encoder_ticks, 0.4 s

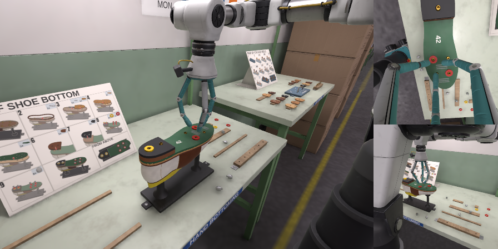R joints 86 26 -93 100 -95 86 -54, 446 6 216, 0 0 -100, 63 -78 0, 32, tips 0 -22 199, 20 11 199, -20 11 199. Torso joints 456. Base. Camera 242 495 482, 39 -80 -45, -89 -46 5
3027,2344,988,3188,971,3025,1431,32,0,-22,199,20,11,199,-20,11,199,456,0,0,2048

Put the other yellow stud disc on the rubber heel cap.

3044,2501,985,3236,984,3019,1481,33,0,-23,200,21,12,199,-19,11,200,456,0,0,2048
